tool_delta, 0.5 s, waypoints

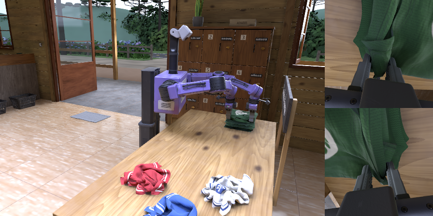R 498 523 1576, 12 96 27, -40 29 -87, 30. L 640 521 1511, 6 99 12, 42 -14 90, 30. Base. Camera 1414, 1 29 96, 100 -2 0

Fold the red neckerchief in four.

R500511472482500500541 L501483475510500500540 B500500500
